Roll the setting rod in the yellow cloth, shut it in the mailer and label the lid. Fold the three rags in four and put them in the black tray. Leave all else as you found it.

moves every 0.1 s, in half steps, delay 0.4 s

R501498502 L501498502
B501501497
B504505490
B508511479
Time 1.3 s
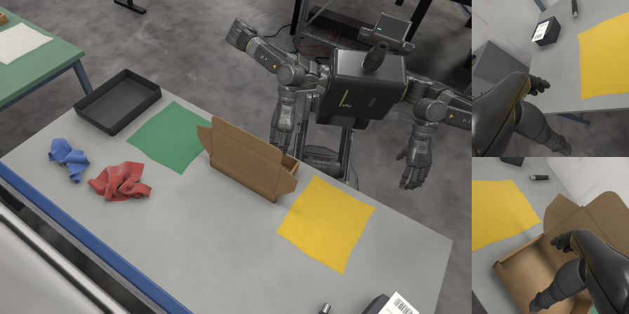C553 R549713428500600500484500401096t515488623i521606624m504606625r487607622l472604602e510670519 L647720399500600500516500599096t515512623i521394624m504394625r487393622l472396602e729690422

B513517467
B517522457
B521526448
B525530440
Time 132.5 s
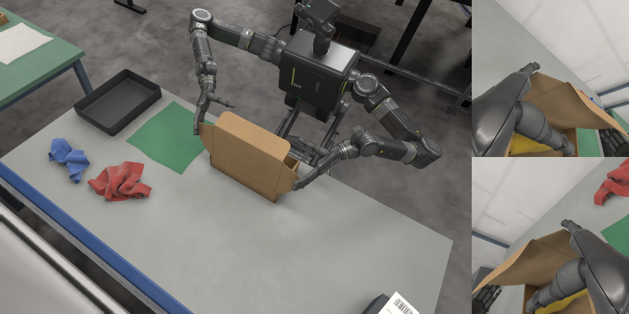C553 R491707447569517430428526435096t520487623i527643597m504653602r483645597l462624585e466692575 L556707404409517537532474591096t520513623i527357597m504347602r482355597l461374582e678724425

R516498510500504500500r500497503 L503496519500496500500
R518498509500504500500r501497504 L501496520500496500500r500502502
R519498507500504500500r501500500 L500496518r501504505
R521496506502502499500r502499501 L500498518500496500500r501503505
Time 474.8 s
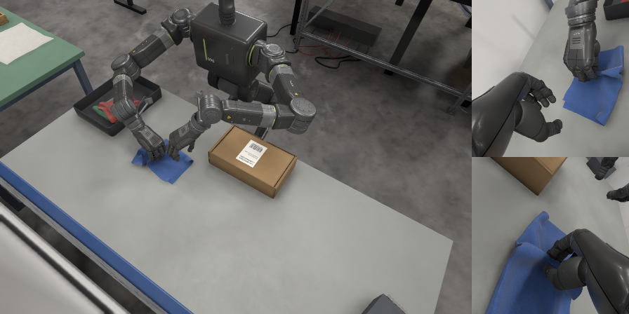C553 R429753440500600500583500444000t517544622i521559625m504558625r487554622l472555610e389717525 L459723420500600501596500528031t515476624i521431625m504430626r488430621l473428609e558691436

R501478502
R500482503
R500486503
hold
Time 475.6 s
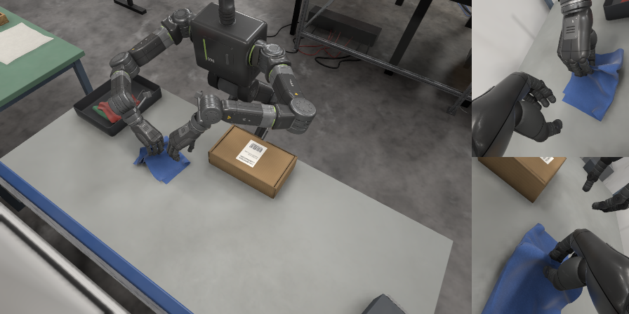C553 R429745440500600500583500444000t515543622i518559626m504558625r487553621l472554610e389714524 L459723420500600501596500528031t515476624i521431625m504430626r488430621l473428609e558691436

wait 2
R500490503
R500480503
R500468503
R500462503e497478497
R498458504e496474495
R498460504e499476496
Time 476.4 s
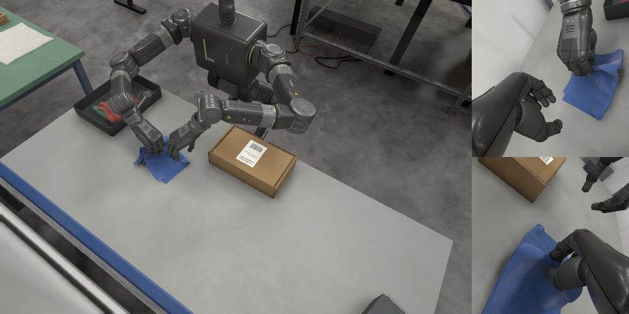C553 R429745440500600500583500444000t515543622i518559626m504558625r487553621l472554610e389713524 L459723420500600501596500528031t515476624i521431625m504430626r488430621l473428609e558691436

R498460504
R500460503
R498462504500502500500
R497464505501504502500
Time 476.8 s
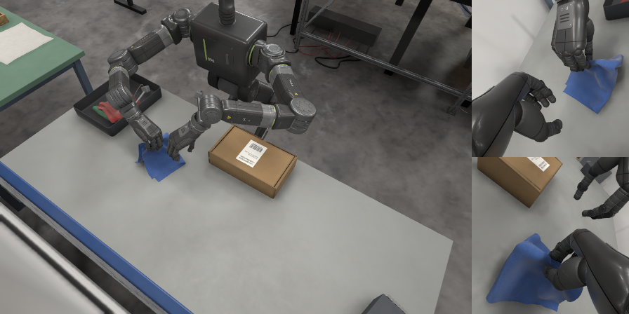C553 R429738440500600500583500444000t515543622i518559626m504558625r487553621l472554610e388709524 L459723420500600501596500528031t515476624i521431625m504430626r488430621l473428609e558691436

R492462509503504503500
R490462513503504503500
R489464515503504503500
R489464517503504503500
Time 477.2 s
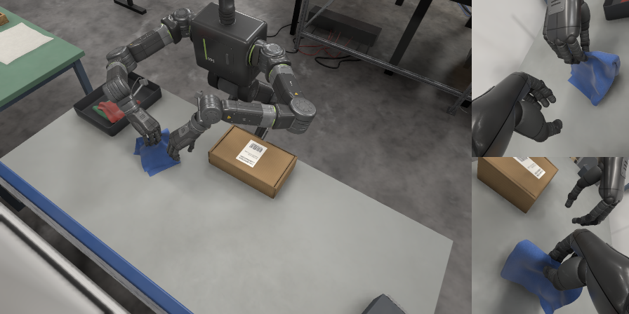C553 R429730441500600500583500444000t515543622i518559626m504558625r487553621l472554610e388705523 L459723420500600501596500528031t515476624i521431625m504430626r488430621l473428609e558691436

R487464519503504503500
R485466520503504503500
R486474517503504503500
R490480513503502503500
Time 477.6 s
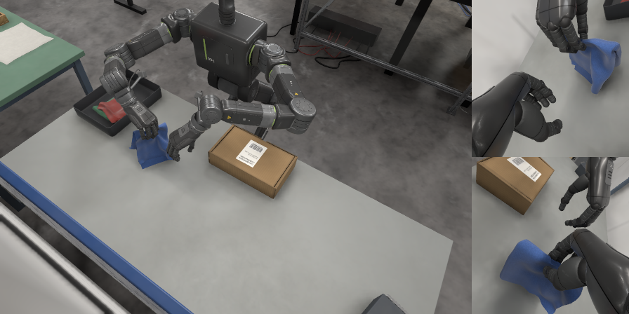C553 R427723442498600501581503441000t515543622i518559626m504558625r487553621l472554610e387701523 L459723420500600501596500528031t515476624i521431625m504430626r488430621l473428609e558691436

R495488509
hold
hold
hold
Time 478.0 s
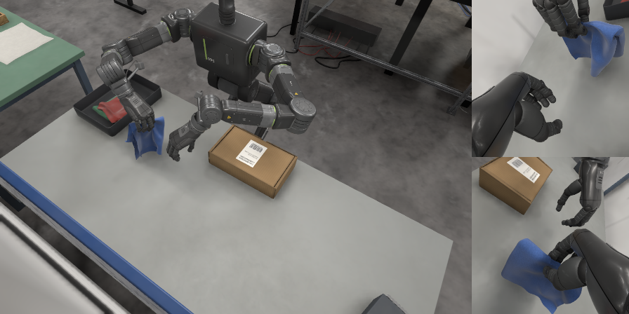C553 R424717446496600503579506439000t515543622i518559626m504558625r487553621l472554610e386697525 L459723420500600501596500528031t515476624i521431625m504430626r488430621l473428609e558691436

hold
hold
hold
hold
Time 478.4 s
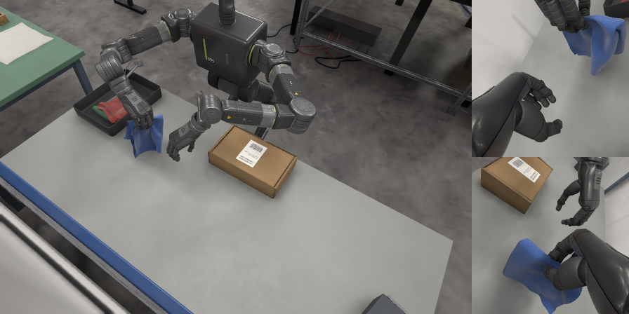C553 R423715447495600504579507439000t515543622i518559626m504558625r487553621l472554610e385696525 L459723420500600501596500528031t515476624i521431625m504430626r488430621l473428609e558691436

hold
hold
hold
hold
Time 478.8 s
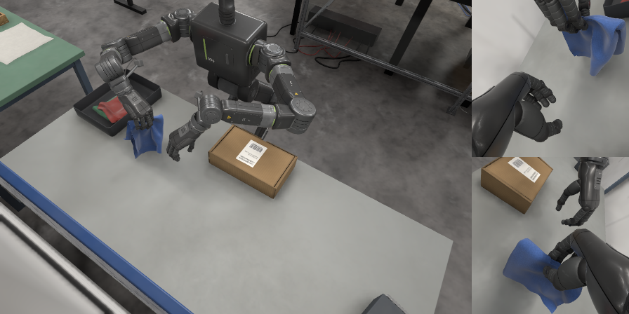C553 R423715447495600504579507439000t515543622i518559626m504558625r487553621l472554610e385696525 L459723420500600501596500528031t515476624i521431625m504430626r488430621l473428609e558691436

hold
hold
hold
hold
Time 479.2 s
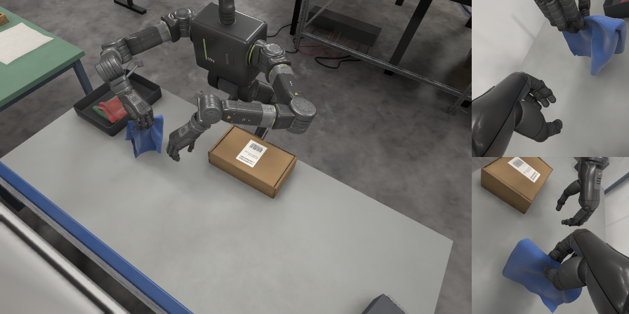C553 R423716447495600504579507439000t515543622i518559626m504558625r487553621l472554610e385696525 L459723420500600501596500528031t515476624i521431625m504430626r488430621l473428609e558691436

hold
R488494505497506500500
R474490509497512500500
R458486515499520498500
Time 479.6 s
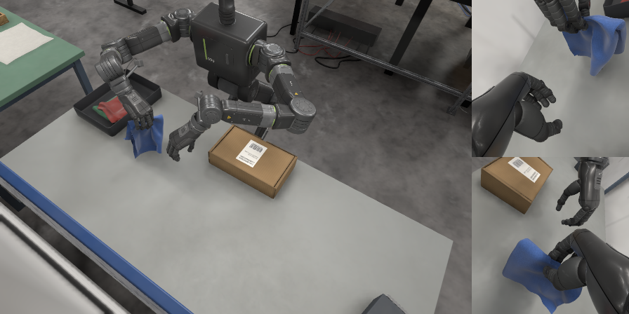C553 R423716447495600504579507439000t515543622i518559626m504558625r487553621l472554610e385696525 L459723420500600501596500528031t515476624i521431625m504430626r488430621l473428609e558691436

R447482518497526497500e473490536
R443480519497528497500
R443482519496528498500
R444484518496526498500
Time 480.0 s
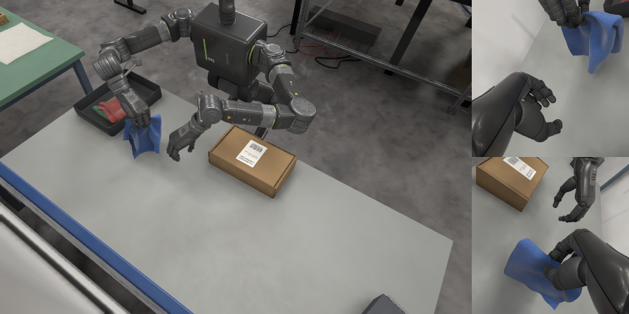C553 R420715447495600504576506435000t515543622i518559626m504558625r487553621l472554610e384696527 L459723420500600501596500528031t515476624i521431625m504430626r488430621l473428609e558691436

R444486518497526497500
R444488518497528497500
R443490516496528498500
R445494515497528500500
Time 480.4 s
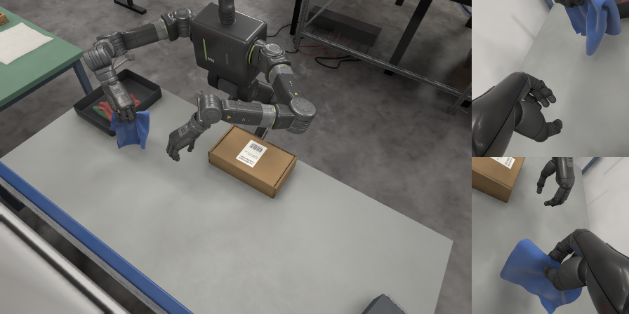C553 R408711451498600502561503421000t515543622i518559626m504558625r487553621l472554610e378695534 L459723420500600501596500528031t515476624i521431625m504430626r488430621l473428609e558691436

R445496515497528500500
R446498517496528498500
R445498515494528500500
R443500514493528501500
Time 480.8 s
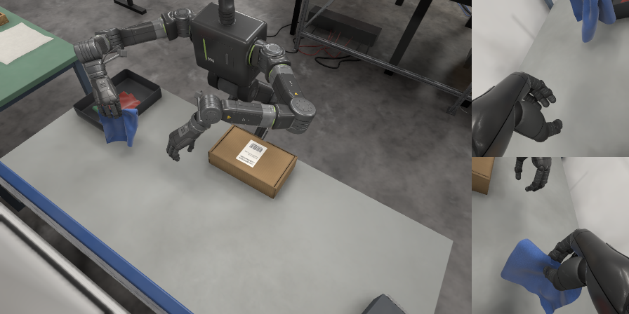C553 R396709453500600500545500410000t514543622i518559626m504558625r487553621l472554610e374695542 L459723420500600501596500528031t515476624i521431625m504430626r488430621l473428609e558691436

R445500512493528501500e488500536
R443500514493530501500
R443498514493530501500
R446502514493528498500
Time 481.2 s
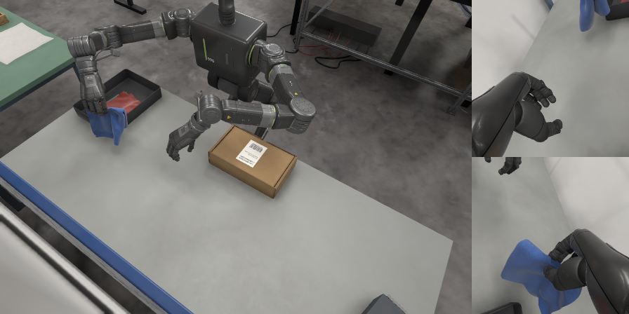C553 R385709456500600497525497403000t514543622i518559626m504558625r487553621l472554610e371696549 L459723420500600501596500528031t515476624i521431625m504430626r488430621l473428609e558691436

R446502514493528498500
R448502512493530501500
R448502512493530501500
R452504511493528501500
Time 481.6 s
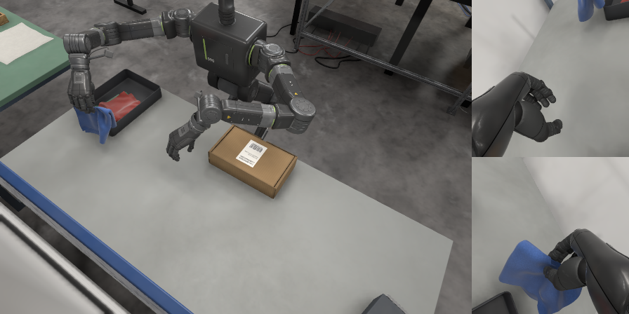C553 R373710458499600492504492400000t514543622i518559626m504558625r487553621l472554610e369696556 L459723420500600501596500528031t515476624i521431625m504430626r488430621l473428609e558691436

R453506513493530501500
R458508515491528502500
R458514515490528503500
R459526516491528505500
